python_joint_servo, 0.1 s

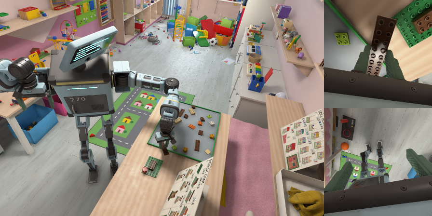R joints 141 34 -78 97 -59 114 -108, 400 -164 426, 0 0 -100, 0 -100 0, 110. L joints 107 74 -95 98 88 -83 32, 452 466 76, -1 0 -100, 14 -99 0, 31. Torso joints 459. Base. Camera 1216 213 1081, -73 21 -65, 21 97 8
right.servo_j([2.460, 0.602, -1.354, 1.690, -1.022, 1.997, -1.881])
right.gripper.move(0.110)
left.servo_j([1.866, 1.293, -1.660, 1.715, 1.540, -1.443, 0.559])
left.gripper.move(0.031)
torso.move(0.459)
base.move(0.000, 0.000, 0.000)

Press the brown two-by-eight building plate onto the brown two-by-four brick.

left.servo_j([1.858, 1.222, -1.650, 1.675, 1.538, -1.447, 0.434])
left.gripper.move(0.001)
